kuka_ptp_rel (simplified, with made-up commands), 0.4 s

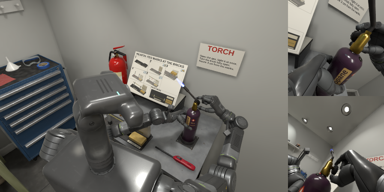R joints 49 21 -9 55 133 -81 -81, 574 -157 286, 15 96 -23, 4 23 97, 18, tips 15 24 124, 15 70 126, 7 44 74, -10 40 66, -21 39 59. L joints 45 8 -53 86 30 -40 83, 547 -151 149, 4 -88 -47, -100 -5 1, 68, tips 15 -5 124, 24 -88 125, 6 -89 125, -10 -43 56, -22 -42 51. Torso joints 348. Base. Camera -171 -218 867, 71 37 -61, 44 -90 -2

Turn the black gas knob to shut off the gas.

R: PTP_REL {A1 0.76, A2 0.37, A3 -0.66, A4 -0.42, A5 -0.49, A6 -0.58, A7 0.48}
R: GRIP(0.1)
R: SET_thumb({thumb_x 3.0, thumb_y 24.0, thumb_z -9.5})
R: SET_index({index_x 4.5, index_y -24.2, index_z -10.5})
R: SET_middle({middle_x 0.0, middle_y 0.0, middle_z -3.1})
R: SET_ring({ring_x 0.0, ring_y 0.0, ring_z -3.0})
R: SET_little({little_x -0.7, little_y -0.1, little_z -1.5})
L: PTP_REL {A1 -0.02, A2 -0.01, A3 0.00, A4 0.05, A5 -0.05, A6 -0.03, A7 0.02}
L: GRIP(53.4)
